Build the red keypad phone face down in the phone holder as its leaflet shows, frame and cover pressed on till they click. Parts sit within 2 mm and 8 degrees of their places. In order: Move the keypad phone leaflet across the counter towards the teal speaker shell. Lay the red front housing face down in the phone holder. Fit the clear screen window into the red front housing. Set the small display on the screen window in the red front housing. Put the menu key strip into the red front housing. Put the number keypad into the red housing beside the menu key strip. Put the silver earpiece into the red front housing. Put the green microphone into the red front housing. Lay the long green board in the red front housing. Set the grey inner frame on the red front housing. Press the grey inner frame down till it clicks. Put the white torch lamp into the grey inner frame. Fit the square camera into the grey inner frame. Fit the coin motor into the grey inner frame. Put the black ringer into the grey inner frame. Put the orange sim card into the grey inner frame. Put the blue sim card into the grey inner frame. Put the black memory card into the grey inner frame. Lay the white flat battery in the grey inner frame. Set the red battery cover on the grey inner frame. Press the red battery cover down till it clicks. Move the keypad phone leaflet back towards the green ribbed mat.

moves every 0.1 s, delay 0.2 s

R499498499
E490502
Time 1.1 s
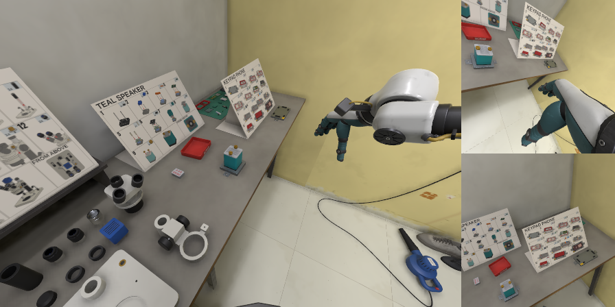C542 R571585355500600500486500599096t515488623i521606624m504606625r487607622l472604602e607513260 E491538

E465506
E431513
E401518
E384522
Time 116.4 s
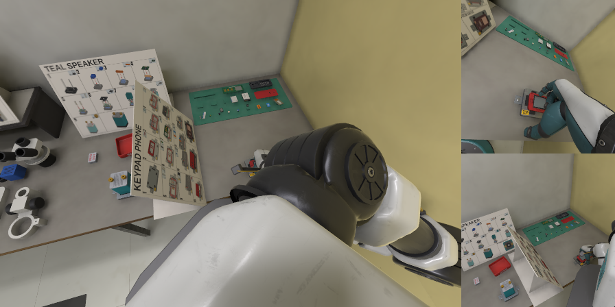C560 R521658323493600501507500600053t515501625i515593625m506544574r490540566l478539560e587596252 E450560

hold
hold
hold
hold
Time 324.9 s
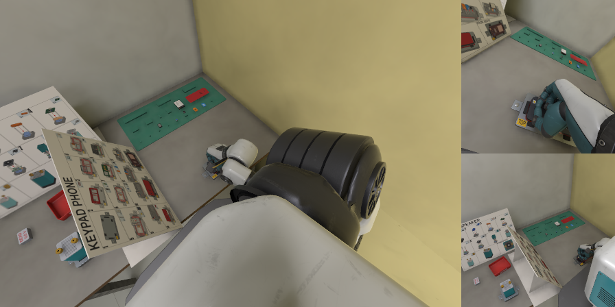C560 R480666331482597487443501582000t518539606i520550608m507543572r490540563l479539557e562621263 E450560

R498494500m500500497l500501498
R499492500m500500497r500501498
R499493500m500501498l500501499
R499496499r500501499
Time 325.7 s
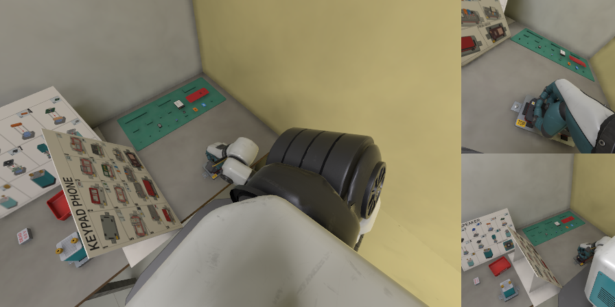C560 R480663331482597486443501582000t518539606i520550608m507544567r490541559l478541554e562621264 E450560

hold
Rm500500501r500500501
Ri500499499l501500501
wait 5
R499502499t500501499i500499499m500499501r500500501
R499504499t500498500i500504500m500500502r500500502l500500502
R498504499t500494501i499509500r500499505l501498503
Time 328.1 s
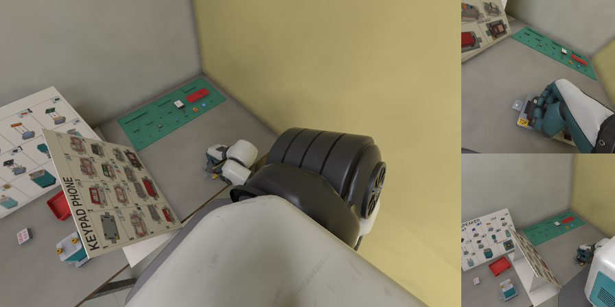C560 R480666330482597487443501582000t517537606i519555608m506543574r490540566l479539560e561621263 E450560

Rt501503498i501496498m500500497r500500497l500500497
Rl501500497
Rt500502499m500500497r500500497
Rm500500497r500500497l501501498
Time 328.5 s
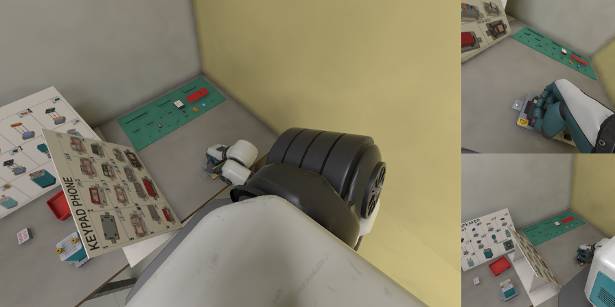C560 R480666330482597487443501582000t518537606i520552607m506543572r490540564l479539558e561621263 E450560

Rm500500497
Rt500503499m500500497r500501498l500501498
R499498500m500501498
R499496500
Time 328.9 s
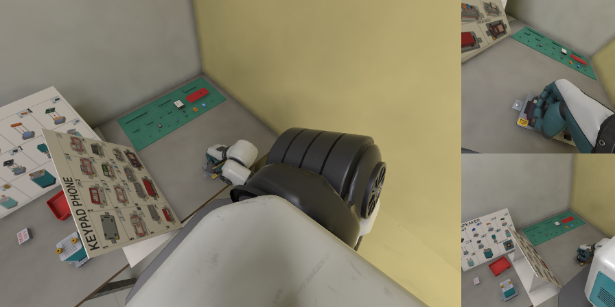C560 R480666330482597487443501582000t518537606i520552607m506543568r490540561l479540555e561621263 E450560

R499494499i500497499r499501499
R498493499
R498495500
R498497500
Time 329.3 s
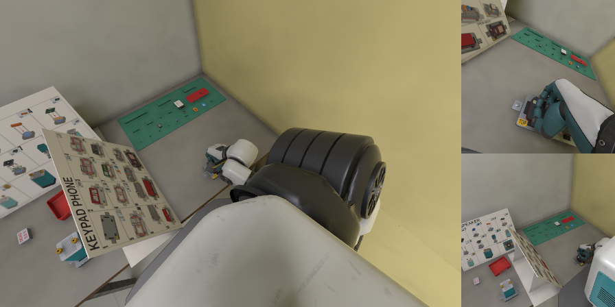C560 R480665330482597487443501582000t518537606i519552608m506544567r490541560l479540554e562621263 E450560

hold
hold
R499499500
hold
hold
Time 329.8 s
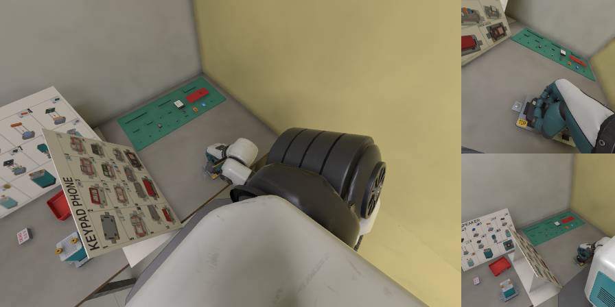C560 R480664330482597487443501582000t518537606i519552608m506544567r490541559l479540554e562621263 E450560

hold
hold
R494498505
R489497511
R485497517
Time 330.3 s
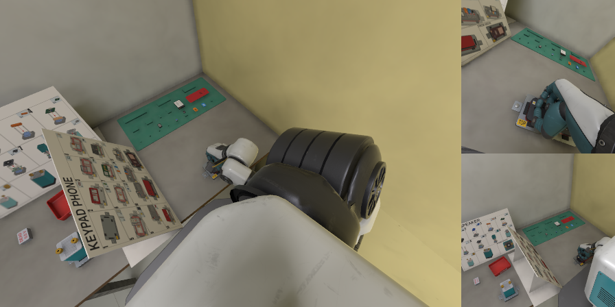C560 R478664332482597487443501582000t518537606i519552608m506544567r490541559l479540554e561621264 E450560

R482499520
R481499521
R480499522
R481499522
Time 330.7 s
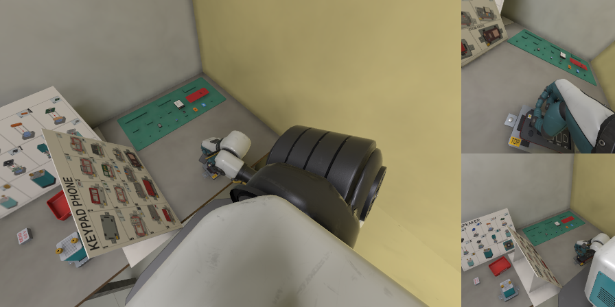C560 R473664339482597486443501582000t518537606i519552608m506544567r490541559l479540554e554625271 E450560

R481499521
R483501519
R485504516
R490508510
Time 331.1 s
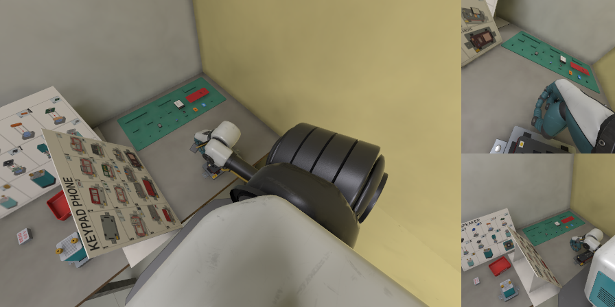C560 R465664349482597486443501582000t518537606i519552608m506544567r490541559l479540554e545628279 E450560

R495511504
R499512500
R499511499
R500509499
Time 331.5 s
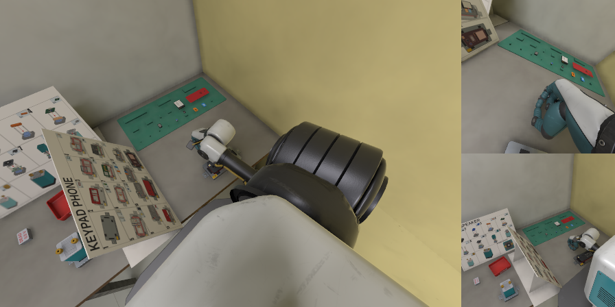C560 R463669351482597486443501582000t518537606i519552608m506544567r490541559l479540554e541629280 E450560

R499505500
hold
hold
Rt500501500i500499500
